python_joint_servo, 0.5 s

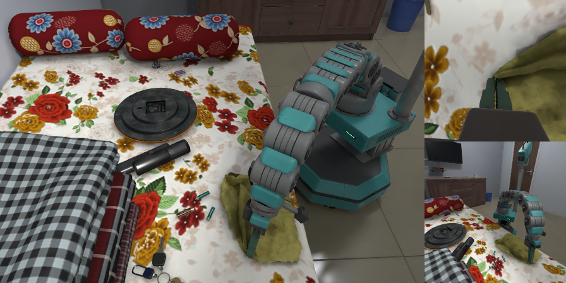R joints -15 22 -7 4 5 27 81, 768 350 20, 25 12 -96, -76 -60 -27, 2. Torso joints 211. Camera 1035 641 771, -34 -62 -70, -87 49 -1
arm.servo_j([-0.270, 0.387, -0.119, 0.071, 0.084, 0.469, 1.411])
arm.gripper.move(0.002)
torso.move(0.211)

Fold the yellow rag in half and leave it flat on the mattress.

arm.servo_j([-0.270, 0.388, -0.119, 0.070, 0.083, 0.470, 1.411])
arm.gripper.move(0.024)
